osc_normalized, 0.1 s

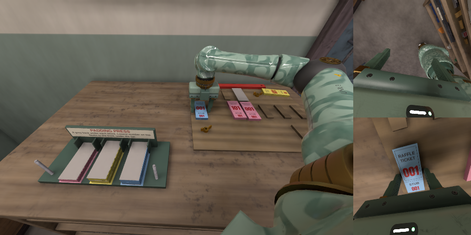R 506 -413 23, 0 -1 -100, -62 -79 1, 61. L 320 404 58, 0 0 -100, 0 -100 0, 110. Base. Head -37 41. Camera 199 -50 385, 60 -45 -66, -60 -80 0

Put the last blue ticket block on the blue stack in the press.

[-0.006, -0.001, 0.002, 0.000, 0.000, 0.000, 0.21, 0.000, 0.000, 0.000, 0.000, 0.000, 0.000, -1.00, 0.000, 0.000, 0.000, 0.000, 0.000]
